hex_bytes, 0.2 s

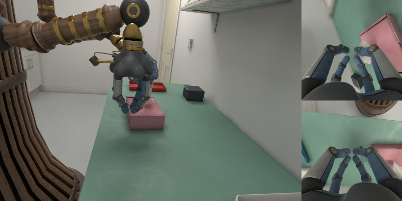R -48 237 547, 0 100 0, 54 0 84, 16, tips 0 -18 179, 18 0 179, 0 18 179, -18 0 179. L 15 196 777, 69 65 -34, -72 54 -43, 27, tips 0 23 179, 24 0 178, 0 -23 179, -24 0 179. Base. Camera 1266, 3 36 93, 100 -9 0

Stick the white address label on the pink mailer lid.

800800800800800800EAE80080080080080080080080080080080080079E8767A5800800800DBD800800800800800800800800800800800800800800800
